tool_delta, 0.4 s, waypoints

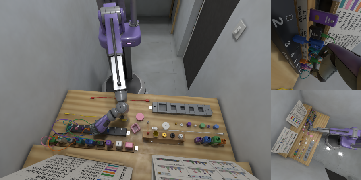R -280 798 258, -88 44 16, -20 -5 -98, 0, tips 18 34 104, 19 60 104, 7 32 70, -8 29 64, -17 31 56. Base. Camera 891, -2 83 55, 100 2 0

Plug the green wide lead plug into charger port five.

R522502524500500500500t500504496i501494497m500500499r500500499l501500501 B500499500
